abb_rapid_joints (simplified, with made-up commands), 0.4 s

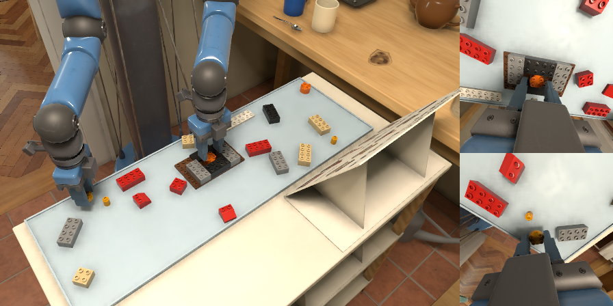R joints 35 -5 100 0 -95 -84, 350 -405 54, 0 -1 -100, 76 -66 1, 31. L joints -43 17 75 0 -91 43, 419 -96 59, 1 0 -100, 0 -100 0, 37. Torso joints 784. Base. Camera 974 -502 804, -51 44 -74, 63 78 3
T_ROB_R: MoveAbsJ [34.9,-4.6,100.1,-0.2,-95.1,-84.0], v10, fine, tool0;
T_ROB_R: g_MoveTo 30.5;
T_ROB_L: MoveAbsJ [-42.6,16.8,74.6,-0.1,-91.0,42.5], v10, fine, tool0;
T_ROB_L: g_MoveTo 36.6;
Set_torso [784.3];
Set_base [0.0,0.0,0.0];

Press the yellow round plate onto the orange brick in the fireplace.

T_ROB_R: MoveAbsJ [19.5,-7.8,107.6,-0.2,-99.8,-55.2], v300, fine, tool0;
T_ROB_R: g_MoveTo 24.7;
T_ROB_L: MoveAbsJ [-35.9,12.6,82.3,0.1,-95.2,33.9], v150, fine, tool0;
T_ROB_L: g_MoveTo 40.6;
Set_base [0.0,0.1,0.0];
